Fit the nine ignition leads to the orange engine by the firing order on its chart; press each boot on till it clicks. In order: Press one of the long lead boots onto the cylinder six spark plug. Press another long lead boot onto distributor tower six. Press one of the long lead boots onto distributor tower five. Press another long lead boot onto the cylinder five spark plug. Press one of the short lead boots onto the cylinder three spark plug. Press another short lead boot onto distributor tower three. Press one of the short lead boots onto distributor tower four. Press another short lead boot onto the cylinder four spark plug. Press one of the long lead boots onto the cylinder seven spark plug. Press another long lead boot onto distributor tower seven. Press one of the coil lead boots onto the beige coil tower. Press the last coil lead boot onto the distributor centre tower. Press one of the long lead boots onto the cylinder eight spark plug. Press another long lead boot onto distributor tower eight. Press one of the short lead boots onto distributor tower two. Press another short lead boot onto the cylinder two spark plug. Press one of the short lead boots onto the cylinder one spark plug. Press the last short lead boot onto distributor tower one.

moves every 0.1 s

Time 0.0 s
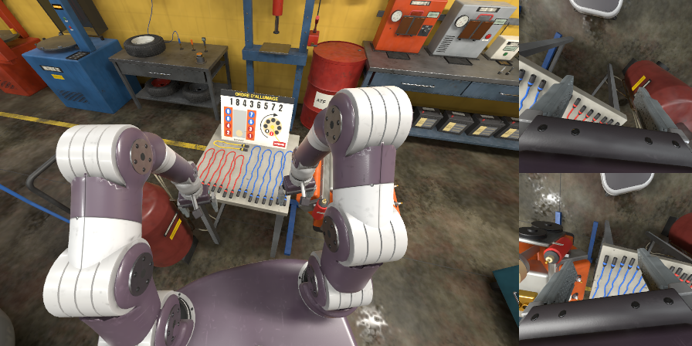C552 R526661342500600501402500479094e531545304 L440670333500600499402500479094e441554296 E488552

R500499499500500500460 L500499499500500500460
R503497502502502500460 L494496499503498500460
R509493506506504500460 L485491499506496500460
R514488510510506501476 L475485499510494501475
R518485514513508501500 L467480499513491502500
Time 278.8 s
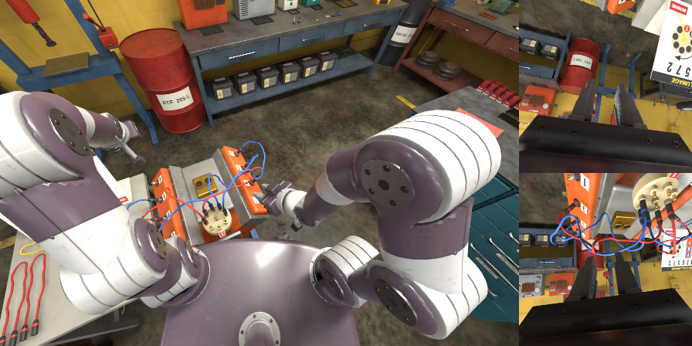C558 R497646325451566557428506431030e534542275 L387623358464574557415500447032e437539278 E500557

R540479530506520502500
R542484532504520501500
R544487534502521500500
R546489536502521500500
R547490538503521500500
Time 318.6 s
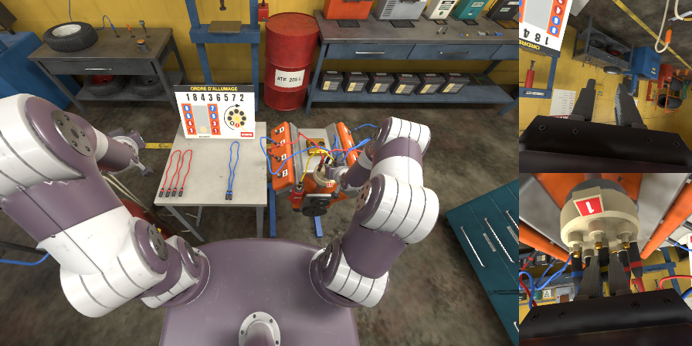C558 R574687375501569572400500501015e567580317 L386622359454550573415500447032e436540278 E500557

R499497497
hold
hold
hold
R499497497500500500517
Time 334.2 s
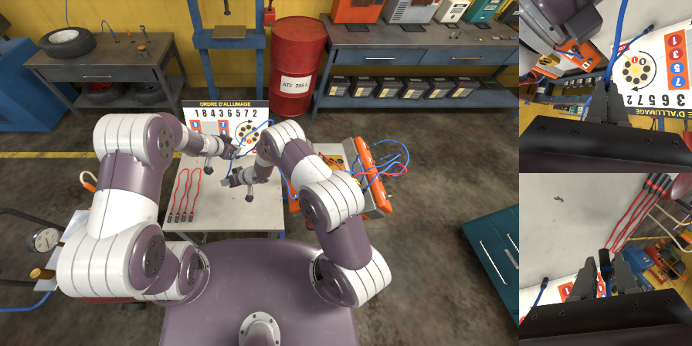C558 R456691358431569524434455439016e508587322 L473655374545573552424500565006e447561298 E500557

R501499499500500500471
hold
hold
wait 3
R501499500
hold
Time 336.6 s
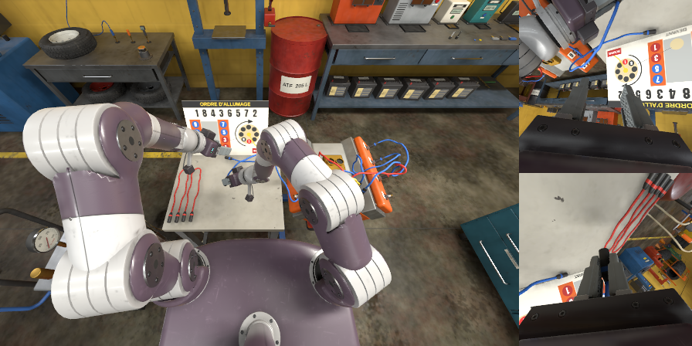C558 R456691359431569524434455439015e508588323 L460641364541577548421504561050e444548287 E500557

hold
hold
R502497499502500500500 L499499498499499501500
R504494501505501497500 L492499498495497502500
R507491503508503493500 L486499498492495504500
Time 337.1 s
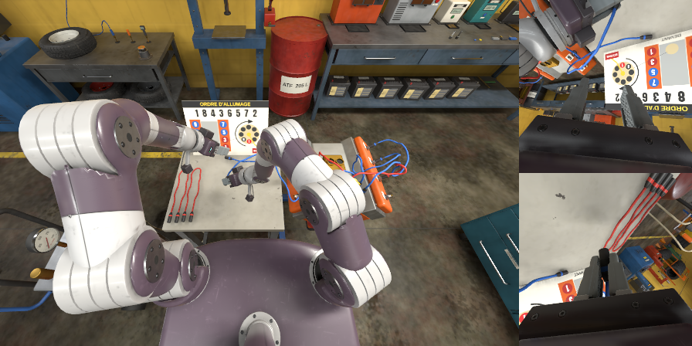C558 R456690359432569526433458438015e508586322 L458642364539580546419505559050e443547288 E500557

R510488504511504489500 L484498498492493505500
R512486505513504487500 L484498498492493506500
R513485504512504485500 L484498498493493507500
R514484504510504483500 L485499497494493507500
R515483504507502482500 L485499498495492508500
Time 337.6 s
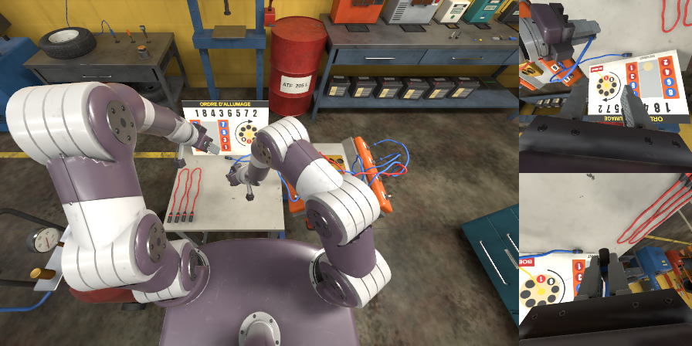C558 R462684362452575545423488438015e506577313 L450641363524589538412504548050e443543290 E500557

R515482503504499482500 L485498498495492508500
R516479502500494483500 L486498499496492508500
R516478502497491485500 L486498499497493508500
R514480502496491488500 L489498499498494507500
R511484502497492490500 L491498499499494506500
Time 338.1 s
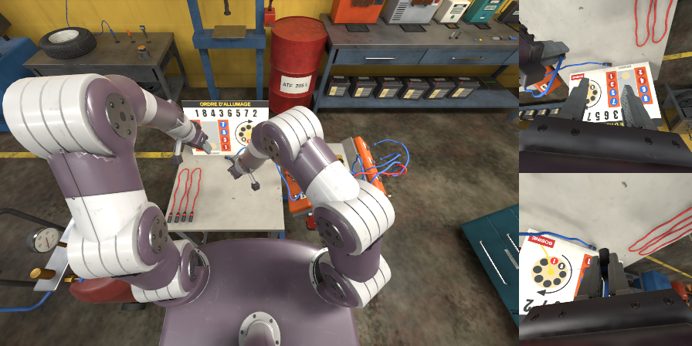C558 R470674363470586541430509430015e509566308 L441641363507594534407494536050e444541291 E500557

R510486502497493491500 L492498498499495505500
R511486502498494492500 L492498498500496504500
R510484501498493494500 L492498499502495503500
R508483501498493496500 L492498499503495502500
R508483500499493496500 L493498499503495501500
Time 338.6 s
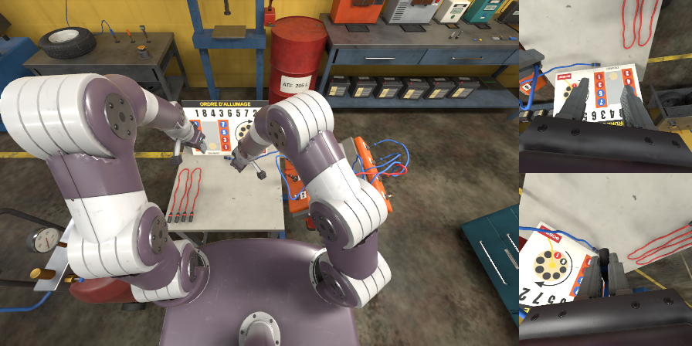C558 R474666364476591535440515421015e511559308 L437640363498594535404488527050e444541290 E500557

R509476501501492495500 L491497499503495501500
R511462501505489495500 L487496500506493500500
R511449501509486496500 L484496500508492500500
R512444500510485496500 L484496499508491500500
R512443500510485495500 L483495499508491500500
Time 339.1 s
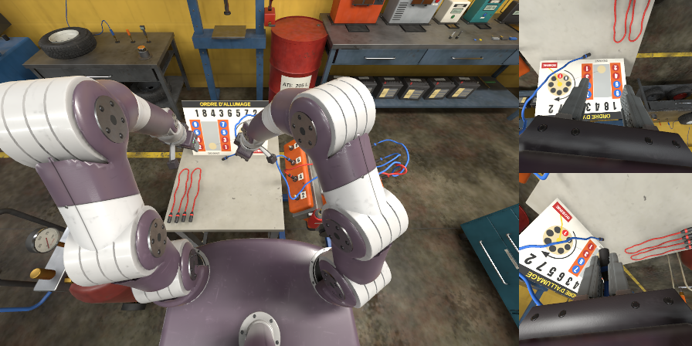C558 R479645365476589539460528413015e520547298 L429639363493589544402486513050e443540287 E500557

R512443501511485495500 L483496500508491500500
R512443502511485495500 L483496501509491499500
R511443502509487495500e512491484 L483495501509491499500e496497499
R509443502507492496500 L481495500508491500500
R507443502 L481496499508491500500
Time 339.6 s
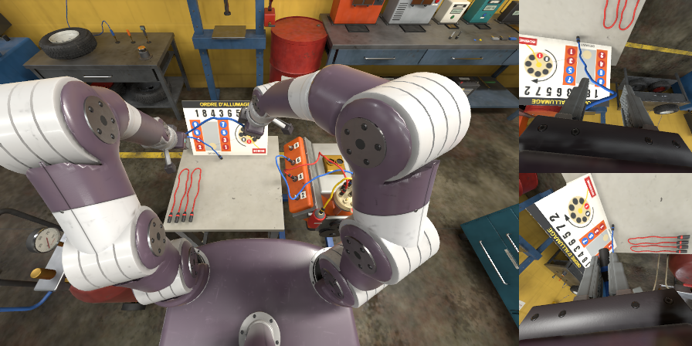C558 R485616366473584548484545412015e530538283 L420637364486582556401487494050e441540286 E500557

R505442502502501500500 L481496499509491500500
R505442502501503501500 L481496499509492500500
R504443503503503503500 L480495499509492500500
R503444505509503507500 L480495499509491500500
R503444506514503509500 L481495499509491500500
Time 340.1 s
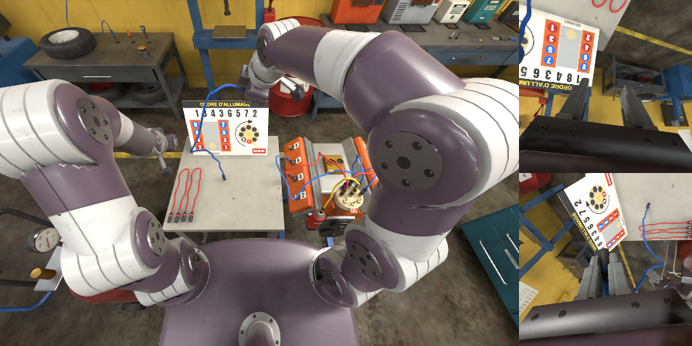C558 R487587368471579554479550416015e535534275 L410636365477572565403490477050e439540285 E500557

R503444505517503510500 L481495498509492500500
R503445504517503510500 L482495498509492500500
R503446504517502510500 L481495499509492500500
R503446504517502510500 L481495499509492500500
R503446504517502510500 L482496499508493500500
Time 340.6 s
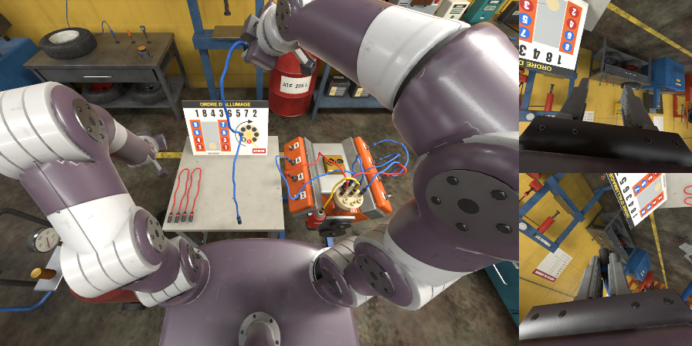C558 R488558371462553576465568436015e540533265 L400634365467561572408495461050e436542287 E500557

R503449503515502510500 L485496500507494500500
R503459503512501508500 L489496499506495500500
R502471501509501505500 L493497499504496500500
R501486500 L497498499
R501496499502500501500
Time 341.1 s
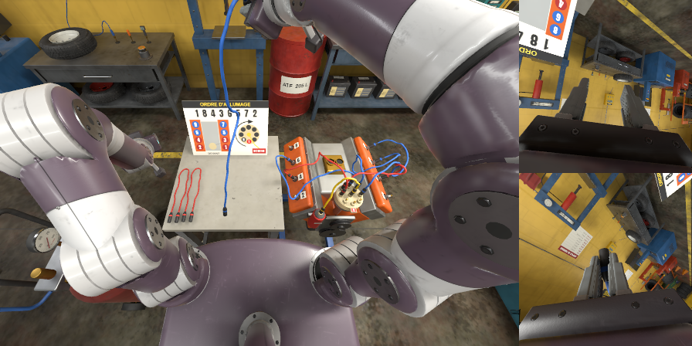C558 R489539372459533585456574450015e542532262 L394633365461555574411499454050e434543288 E500557

R501499499
hold
hold
hold
hold
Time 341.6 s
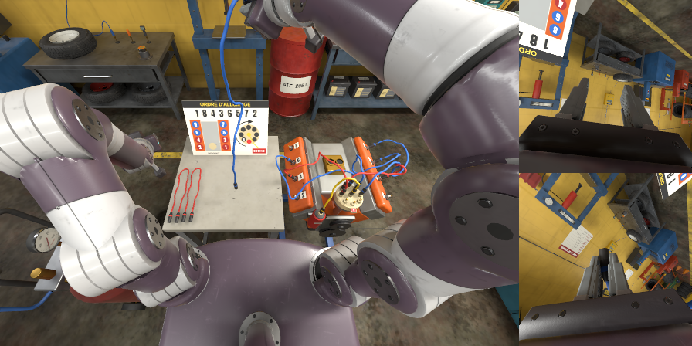C558 R489539372459532585455575451015e542532261 L394632365461555574411499454050e434543288 E500557

hold
hold
hold
hold
hold
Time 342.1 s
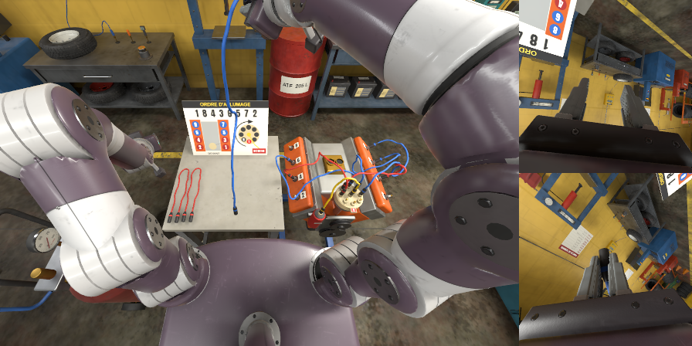C558 R489539372459532585455575451015e542532261 L394632365461555574411499454050e434543288 E500557

hold
hold
hold
hold
hold
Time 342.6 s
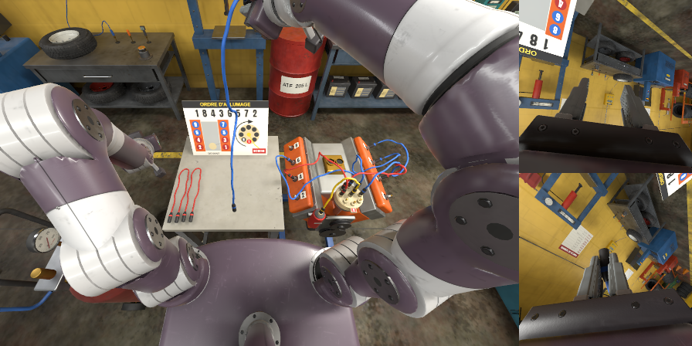C558 R489539372459532585455575451015e542532261 L394632365461555574411499454050e434543288 E500557

hold
hold
hold
hold
hold
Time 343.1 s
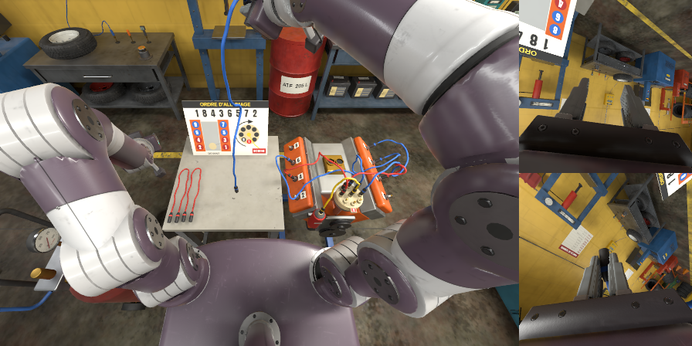C558 R489539372459532585455575451015e542532261 L394632365461555574411499454050e434543288 E500557

hold
hold
hold
hold
hold
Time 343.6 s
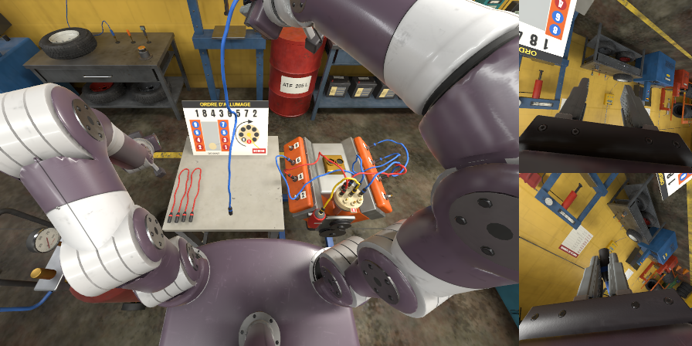C558 R489539372459532585455575451015e542532261 L394632365461555574411499454050e434543288 E500557

hold
hold
hold
hold
hold
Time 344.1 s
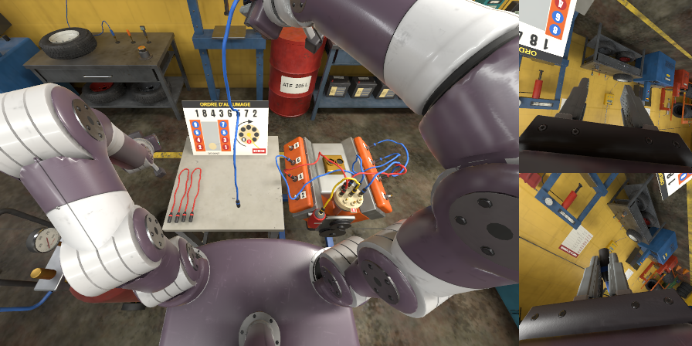C558 R489539372459532585455575451015e542532261 L394632365461555574411499454050e434543288 E500557

hold
hold
hold
hold
hold
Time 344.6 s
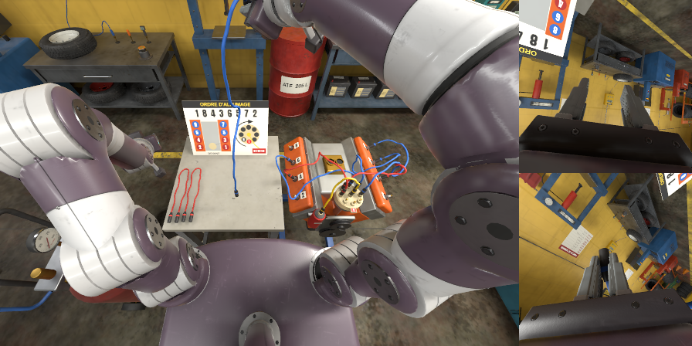C558 R489539372459532585455575451015e542532261 L394632365461555574411499454050e434543288 E500557

hold
hold
hold
hold
hold
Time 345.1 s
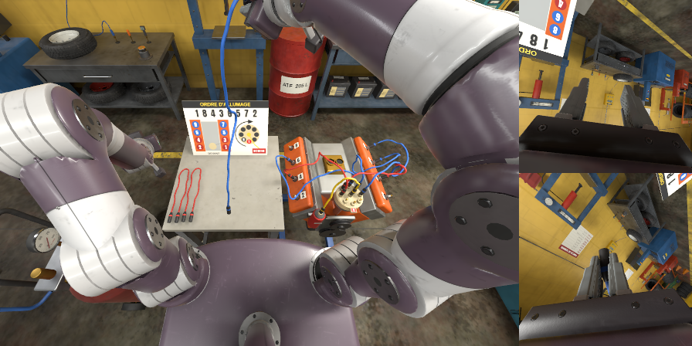C558 R489539372459532585455575451015e542532261 L394632365461555574411499454050e434543288 E500557

hold
hold
hold
hold
hold
